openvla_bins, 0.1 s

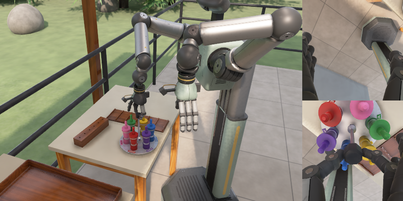R -66 80 1422, -4 86 51, -50 -46 73, 24, tips 0 -21 144, 23 78 145, 0 21 146, -23 78 145. L 120 58 976, -1 86 50, -18 -50 85, 126, tips 0 76 145, 23 -74 147, 0 -74 147, -23 -74 147. Base. Camera 974, 1 -87 -50

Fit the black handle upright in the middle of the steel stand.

127 129 128 128 128 128 20 128 128 128 128 128 128 128 128 128 128 128 128 128 128 128 128 128 128 255 128 128 128 128 128 128 128 128 128 128 128 128 128 128 128
